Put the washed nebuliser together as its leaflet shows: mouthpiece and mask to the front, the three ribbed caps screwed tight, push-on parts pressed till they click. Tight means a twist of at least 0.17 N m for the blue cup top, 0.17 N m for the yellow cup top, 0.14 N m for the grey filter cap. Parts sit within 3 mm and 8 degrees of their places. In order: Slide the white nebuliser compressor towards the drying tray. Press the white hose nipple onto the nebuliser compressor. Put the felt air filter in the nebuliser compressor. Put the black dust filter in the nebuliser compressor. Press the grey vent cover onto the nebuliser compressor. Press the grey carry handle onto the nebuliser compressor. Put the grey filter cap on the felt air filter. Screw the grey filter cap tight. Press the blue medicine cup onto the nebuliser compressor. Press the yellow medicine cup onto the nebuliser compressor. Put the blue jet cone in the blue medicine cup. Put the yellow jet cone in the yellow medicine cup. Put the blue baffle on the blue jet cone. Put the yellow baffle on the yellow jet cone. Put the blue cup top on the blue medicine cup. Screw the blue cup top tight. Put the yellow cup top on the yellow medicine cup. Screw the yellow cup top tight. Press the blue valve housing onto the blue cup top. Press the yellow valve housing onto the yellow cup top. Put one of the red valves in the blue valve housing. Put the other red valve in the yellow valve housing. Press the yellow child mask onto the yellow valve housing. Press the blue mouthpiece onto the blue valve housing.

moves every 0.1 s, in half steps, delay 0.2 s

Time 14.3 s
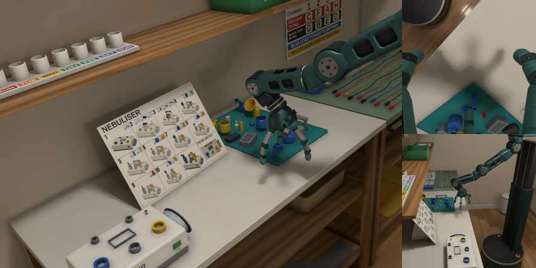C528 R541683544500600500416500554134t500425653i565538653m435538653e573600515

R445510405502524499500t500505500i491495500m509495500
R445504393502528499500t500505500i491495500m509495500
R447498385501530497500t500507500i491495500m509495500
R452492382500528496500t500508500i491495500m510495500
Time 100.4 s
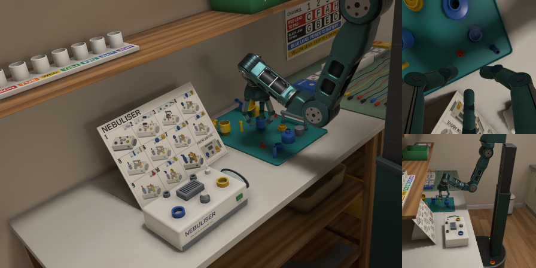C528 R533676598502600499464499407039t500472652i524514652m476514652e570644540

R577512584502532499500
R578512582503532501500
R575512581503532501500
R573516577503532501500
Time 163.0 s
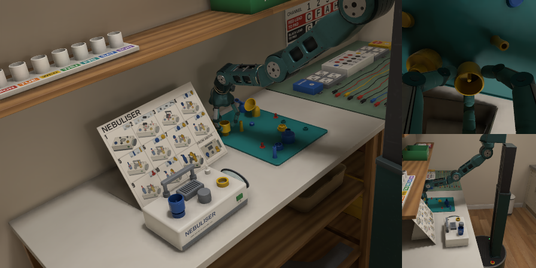C528 R497694631500600500547500412041t500471652i525515653m475514653e548618569

Rt500510497i488493495m512493495
Rt500514495i483490492m517490492
R500502500
Rt500512495i485491493m515491493
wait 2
R500484500t500519491i476486487m524486486
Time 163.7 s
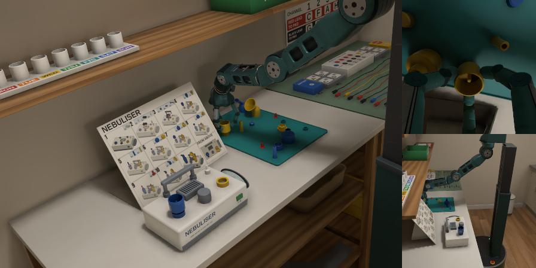C528 R497695631500600500547500412038t500473652i524514652m476514652e548618569

R501466497t500527486i467481479m533481478
R499448491499498498500t500528485i467481478m534480477
R498438478500496496500
R500438451498494492500t500527486
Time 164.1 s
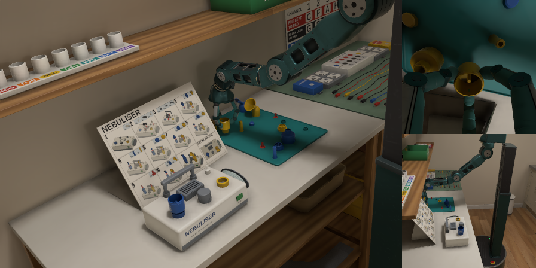C528 R497690631500600500547500412037t500473652i523513651m477513651e549620567

R500446423497492490500
R497456403498490492500
R497466394497488495500
R496474393496486498500
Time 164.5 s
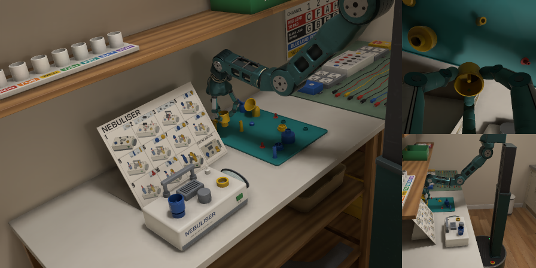C528 R497678619505600499551497414037t500473651i523513651m477513651e550626560

R493478392497484502500
R492480390498482504500
R492482390498480504500
R491484393498478504500
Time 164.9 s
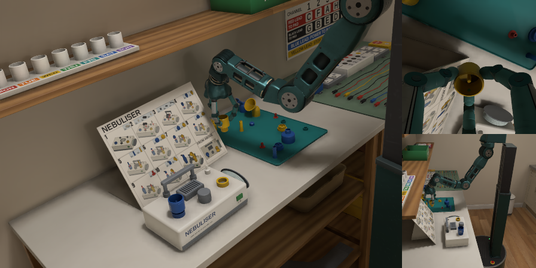C528 R496672596505600499560496420037t500473651i523513651m477513651e554635548

R491484393498478504500
R492486390499478503500
R492488390499476503500
R492488390499474503500
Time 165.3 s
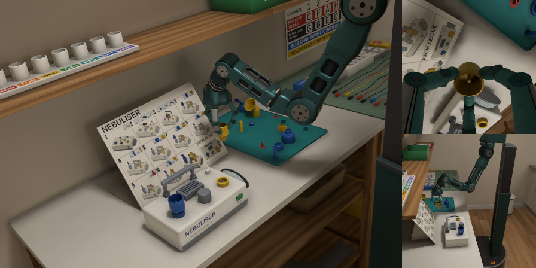C528 R494669573502600499572498430037t500473651i523513651m477513651e558640537

R493488392498474501500
R493490392500474500500
R493492392500474500500
R496492393498474501500
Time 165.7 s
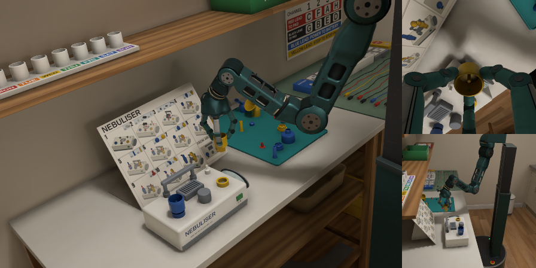C528 R492666550501600500584499445037t500473651i523513651m477513651e561643528

R496494397498474501500
R497502410498478501500
R497512427500482500500
R500522453500488500500
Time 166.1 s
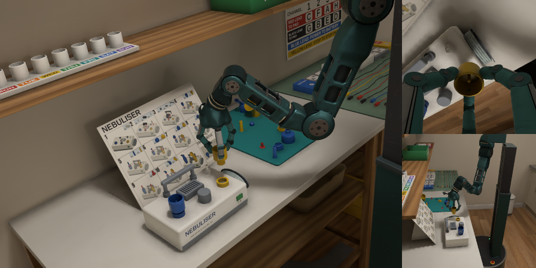C528 R491665525500600500593500464037t500473651i523513651m477513651e562644519

R500528477498494501500
R500520493498498501500
hold
hold
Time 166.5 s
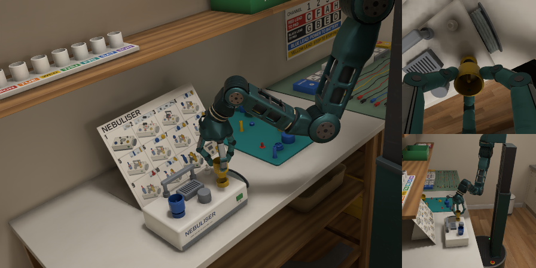C528 R491670519500600500595500469037t500473651i523513651m477513651e565645517

hold
R500504500498500501500
R500508500499500503500
R501514502
R501516502
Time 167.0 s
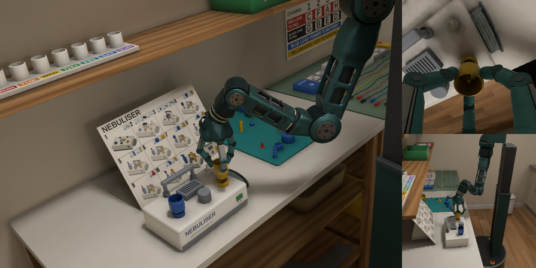C528 R491670519499600500595500469037t500473651i523513651m477513651e566645517

R500516500
R500514500
R500514500
R500516500
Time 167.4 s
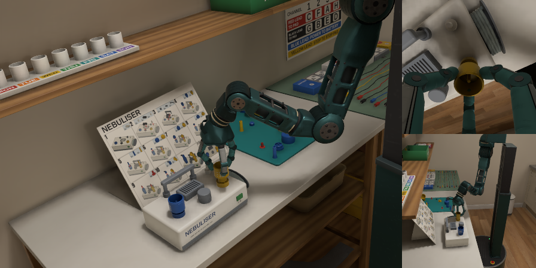C528 R491674519499600500595501469037t500473651i523513651m477513651e567646517

R500516500
R500518500
R500522500
R500528500
